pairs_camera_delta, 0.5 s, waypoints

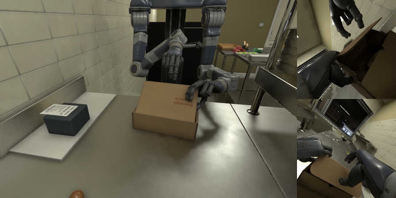R 107 -96 648, -13 99 1, -25 -2 -97, 58, tips 15 10 124, 24 83 125, 7 83 125, -10 40 66, -22 39 59. L 178 14 594, -56 78 -26, 61 61 51, 50, tips 15 -18 124, 24 -83 125, 7 -82 125, -10 -41 61, -21 -40 55. Base. Camera 404, 0 -89 -46

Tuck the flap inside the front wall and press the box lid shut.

R: position x=-2 y=+12 z=+2 grip=-1 index index_x=+0 index_y=-1 index_z=+0 middle middle_x=+1 middle_y=+0 middle_z=+0 ring ring_x=+0 ring_y=+0 ring_z=+0 little little_x=+0 little_y=+0 little_z=+0 | L: position x=-2 y=+7 z=+1 rotation rx=-0.2 ry=+0.1 rz=-0.1 grip=+9 thumb thumb_x=+1 thumb_y=+9 thumb_z=+1 index index_x=+0 index_y=+2 index_z=+0 middle middle_x=+0 middle_y=-1 middle_z=+0 ring ring_x=+0 ring_y=+0 ring_z=+4 little little_x=+0 little_y=+0 little_z=+3 | base forward=+0 left=+0 turn_left=+0.0
